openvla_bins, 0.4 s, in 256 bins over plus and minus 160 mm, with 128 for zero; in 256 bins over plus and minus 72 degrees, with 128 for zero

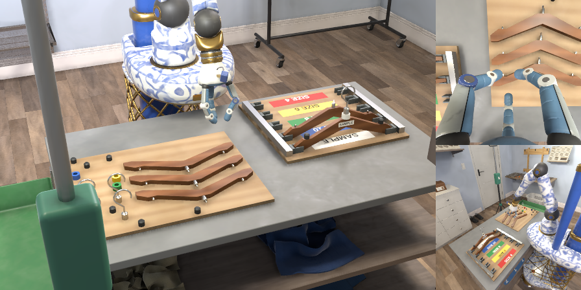R 3 -76 1659, 12 97 20, -97 8 23, 42, tips 0 -21 146, 18 10 146, -39 23 146. Base. Camera 921, -2 -86 -51

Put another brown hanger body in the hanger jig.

63 144 127 151 123 133 76 128 128 128 128 128 128 128 128 128 128 128 128
